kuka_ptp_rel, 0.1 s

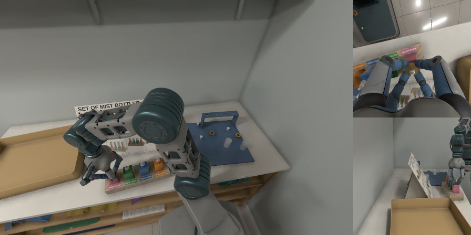R joints -20 -47 13 110 0 57 35, 348 384 116, -1 0 -100, 84 54 -1, 25, tips 0 -23 156, 22 0 156, 0 21 156, -21 0 156. Torso joints 543. Base. Camera 21 149 719, 71 -13 -70, -18 -98 0

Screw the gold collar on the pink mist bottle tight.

PTP_REL {A1 -0.18, A2 0.21, A3 0.06, A4 -0.08, A5 0.00, A6 0.02, A7 1.00}
GRIP(9.9)
